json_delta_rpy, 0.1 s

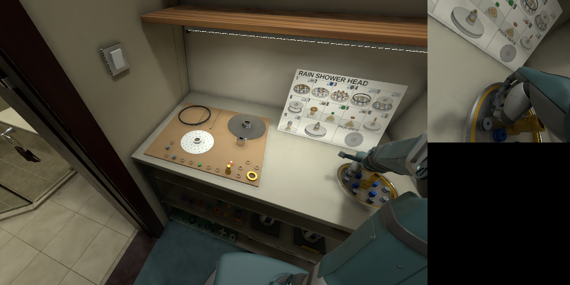R 530 -249 16, 2 -1 -100, 87 -49 3, 5, tips 18 32 107, 18 60 108, 7 45 64. Base. Camera 18 193 581, 68 17 -71, 24 -97 0

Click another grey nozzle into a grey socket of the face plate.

{"arm": {"grip": 0.11, "index": {"index_x": -0.2, "index_y": 1.5, "index_z": 0.4}}}
